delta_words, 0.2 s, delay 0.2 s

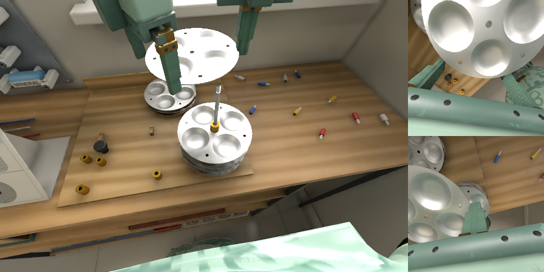R 72 169 312, 0 100 1, 99 -1 11, 0. L -84 174 257, 2 100 4, 62 2 -79, 110. Base. Camera 438, 0 84 55, 100 0 0

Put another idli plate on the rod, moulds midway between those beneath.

R right 33 up 2 near 45 tipnear 1 ccw 11 open 1 L right 57 up 2 near 71 ccw 10 tipright 1
